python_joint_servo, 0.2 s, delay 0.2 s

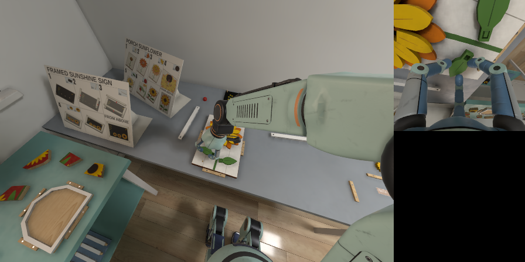R joints -34 11 116 6 40 -138, 317 271 40, -7 18 -98, -97 23 11, 34, tips 0 -26 146, 23 12 146, -21 12 146. Torso joints 117. Base. Camera 58 233 574, 53 18 -83, 32 -95 0
arm.servo_j([-0.589, 0.194, 2.033, 0.113, 0.701, -2.403])
arm.gripper.move(0.034)
arm.move_thumb(0.000, -0.026, 0.146)
arm.move_index(0.023, 0.012, 0.146)
arm.move_middle(-0.021, 0.012, 0.146)
torso.move(0.117)
base.move(0.000, 0.000, 0.000)

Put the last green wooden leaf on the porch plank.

arm.servo_j([-0.590, 0.178, 2.026, 0.110, 0.724, -2.397])
arm.gripper.move(0.018)
arm.move_thumb(0.000, -0.019, 0.145)
arm.move_index(0.020, 0.008, 0.144)
arm.move_middle(-0.020, 0.009, 0.145)
